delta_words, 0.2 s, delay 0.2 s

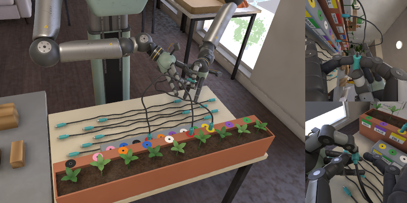R 181 541 798, 82 44 -37, -40 -3 -92, 27, tips 0 -24 145, 23 103 129, 0 22 147, -23 99 132. L 196 546 785, -39 -3 -92, -5 -100 6, 7, tips 0 14 128, 23 -84 143, 0 -10 129, -23 -78 145. Base. Camera 711, 4 64 77, 100 -7 0

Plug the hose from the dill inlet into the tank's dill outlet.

R down 1 close 12t500506500i500500500m500492500r500503497 L right 0 tipaway 0 close 7t500484489i500495497m500526481r500500500 B500500500
